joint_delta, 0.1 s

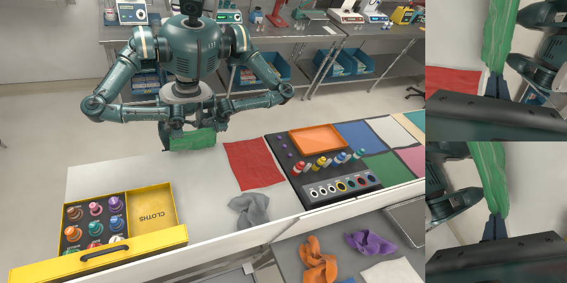R joints 65 43 -83 123 86 -95 -10, 284 -136 143, -30 -1 -95, 95 -1 -30, 2. L joints 70 30 -89 117 88 -92 -4, 283 73 142, -30 2 -95, -95 2 30, 2. Torso joints 490. Base. Camera 961 -267 961, -57 28 -77, 30 94 13

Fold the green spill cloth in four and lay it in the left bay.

R477504487526489508524498 L479505487526491507523498 B500500500
